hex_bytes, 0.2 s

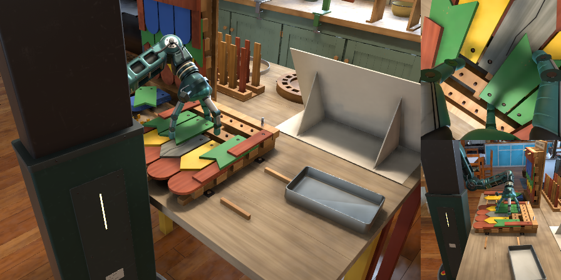R -19 560 969, 17 96 -20, -70 26 66, 138, tips 0 -61 152, 76 44 151, -72 41 152. Base. Camera 633, 1 53 85, 100 -1 0

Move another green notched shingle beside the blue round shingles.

8147FA7EB8037CD8172AF8008008008008008007EE802804800800800
